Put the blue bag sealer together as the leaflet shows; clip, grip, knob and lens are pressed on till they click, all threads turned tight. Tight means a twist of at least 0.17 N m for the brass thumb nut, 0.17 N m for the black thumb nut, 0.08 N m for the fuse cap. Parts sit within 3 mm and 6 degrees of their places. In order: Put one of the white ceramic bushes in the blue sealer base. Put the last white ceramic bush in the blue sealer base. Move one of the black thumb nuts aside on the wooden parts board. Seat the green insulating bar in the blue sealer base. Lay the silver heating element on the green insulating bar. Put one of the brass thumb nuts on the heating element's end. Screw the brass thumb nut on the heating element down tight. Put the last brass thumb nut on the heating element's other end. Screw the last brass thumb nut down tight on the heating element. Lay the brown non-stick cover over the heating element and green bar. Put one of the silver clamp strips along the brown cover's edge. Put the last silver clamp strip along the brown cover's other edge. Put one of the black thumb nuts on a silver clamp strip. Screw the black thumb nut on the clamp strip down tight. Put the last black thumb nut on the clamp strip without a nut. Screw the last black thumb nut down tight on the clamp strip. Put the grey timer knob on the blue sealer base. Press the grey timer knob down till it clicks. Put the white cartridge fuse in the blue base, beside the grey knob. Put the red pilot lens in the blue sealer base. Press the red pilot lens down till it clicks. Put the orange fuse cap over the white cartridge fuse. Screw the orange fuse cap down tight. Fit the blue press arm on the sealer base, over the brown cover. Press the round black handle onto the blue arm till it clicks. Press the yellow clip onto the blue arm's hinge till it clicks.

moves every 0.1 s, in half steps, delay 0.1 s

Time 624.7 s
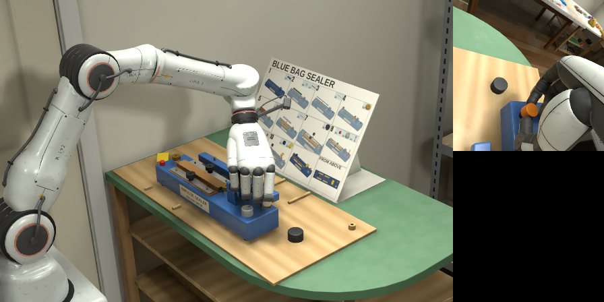C526 R510721621500600498515498401012t524543654i526589657m509563602r486559591l470557582e424622595

Rt486504500i513496500
Rt486507500i513493500
Rt492507500i507494499
Rt499507500i501494499
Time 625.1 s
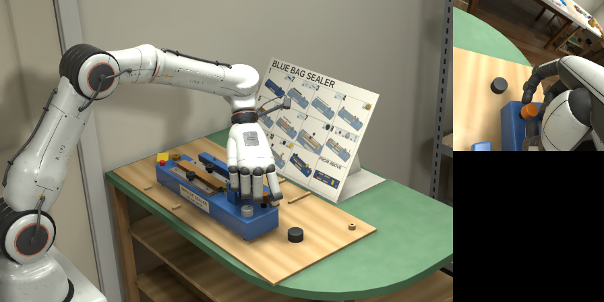C526 R510721622500600498515498401007t509546654i541585657m509563602r486559591l470557582e424622595

Rt503508498i496493498
Rt504508498i496493498
Rt504505499i497496499
Rt503503499i496498499
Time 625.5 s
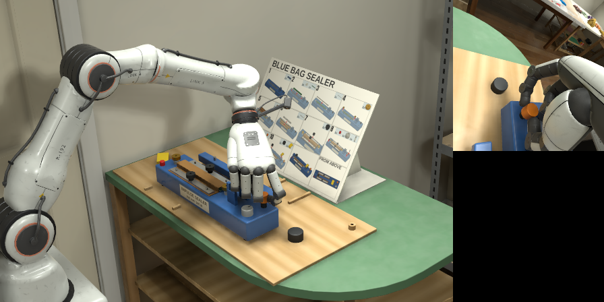C526 R510721622500600498514498401000t511551654i539579656m509563602r486559591l470557582e424622595

Rt505502498i495499498
Rt506501498i494499498
Rt508501498i494499498
Rt510501498i494498498
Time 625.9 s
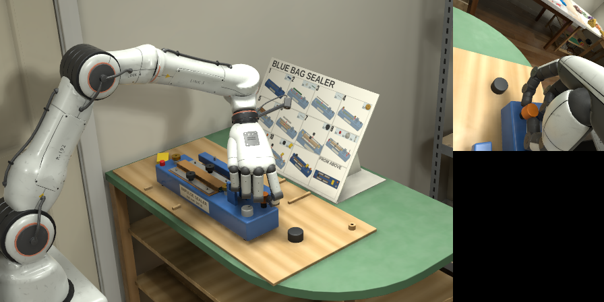C526 R510721622500600498515498401003t513549654i535583657m509563602r486559591l470557582e424622595

Rt510502498i494498498
Rt510503498i495497498
Ri496496498
Rt505502499i498498498
